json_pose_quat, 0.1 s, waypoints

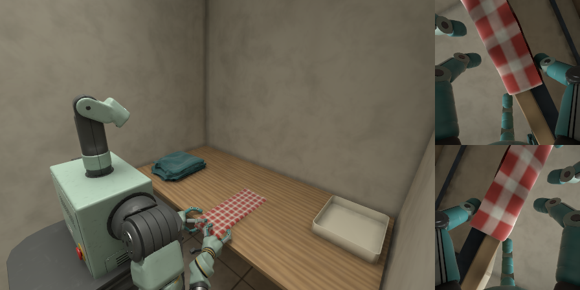R 439 -66 797, 87 45 -22, 25 0 97, 81, tips 0 -49 147, 42 24 147, -42 24 147. L 443 57 798, 86 -46 -22, -25 0 -97, 81, tips 0 49 147, 42 -24 146, -42 -24 147. Base. Camera -120 -569 1531, 68 64 -36, 69 -73 2
{"right": {"position": [0.439, -0.066, 0.797], "rotation": [0.293, 0.443, 0.643, 0.551], "gripper": 0.081, "thumb": [0.000, -0.049, 0.147], "index": [0.042, 0.024, 0.147], "middle": [-0.042, 0.024, 0.147]}, "left": {"position": [0.443, 0.057, 0.798], "rotation": [0.291, -0.440, 0.645, -0.553], "gripper": 0.081, "thumb": [0.000, 0.049, 0.147], "index": [0.042, -0.024, 0.146], "middle": [-0.042, -0.024, 0.147]}, "base": [0.000, 0.000, 0.000]}

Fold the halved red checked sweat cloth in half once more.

{"right": {"position": [0.428, -0.067, 0.800], "gripper": 0.070, "thumb": [0.000, -0.044, 0.146], "index": [0.037, 0.021, 0.146], "middle": [-0.037, 0.021, 0.146]}, "left": {"position": [0.432, 0.058, 0.801], "gripper": 0.070, "thumb": [0.000, 0.044, 0.146], "index": [0.037, -0.021, 0.146], "middle": [-0.037, -0.021, 0.146]}}
